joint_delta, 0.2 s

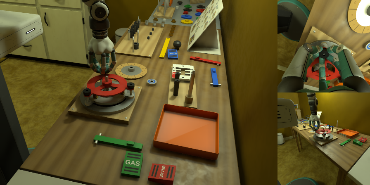R joints -33 30 126 0 24 54, 405 229 100, 0 0 -100, 94 -35 0, 22, tips 0 -19 146, 20 1 145, 5 19 145, -15 11 145, -14 -12 144. Torso joints 754. Camera 787 -616 613, -21 80 -56, 96 27 2

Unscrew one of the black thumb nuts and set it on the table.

R499497500498503247485t500514492i478493489m500478490r519492489l511519491
